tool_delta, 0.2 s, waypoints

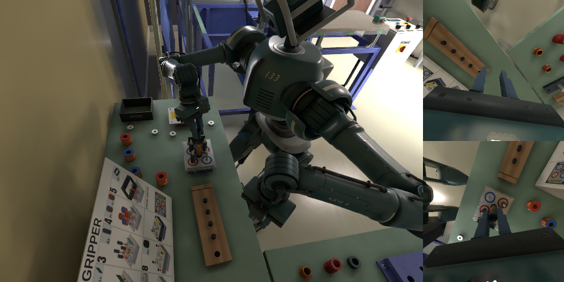R -24 539 537, 18 97 -17, -69 0 -72, 17. L 149 547 237, 0 100 0, 74 0 -68, 29. Base. Camera 728, 3 73 68, 100 -4 0

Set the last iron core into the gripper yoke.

R528488521500501500483 L500500500
